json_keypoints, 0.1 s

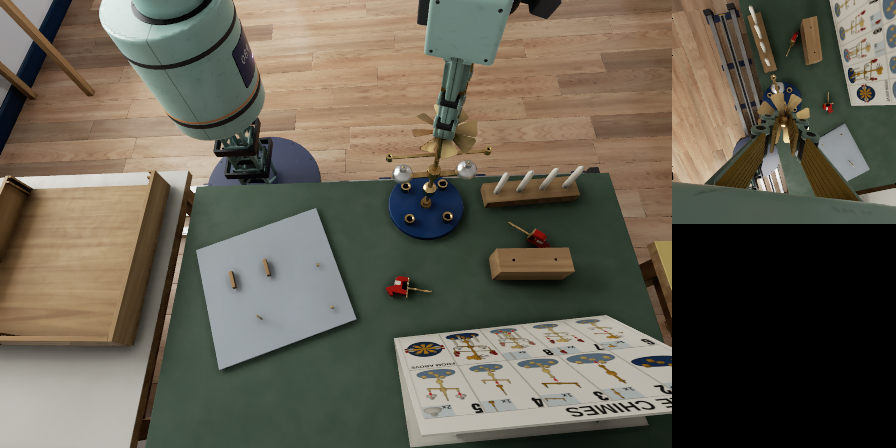R 587 -396 1107, 1 -3 -100, -34 -94 2, 18. Camera 466 -801 1602, -10 41 -91, 99 3 -10
{"arm": {"points": [584.8, -392.2, 1226.8, 593.0, -377.9, 1106.4, 580.2, -413.3, 1107.2]}}

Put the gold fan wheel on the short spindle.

{"arm": {"points": [585.1, -392.4, 1215.8, 591.5, -381.8, 1095.5, 581.6, -409.3, 1096.1]}}
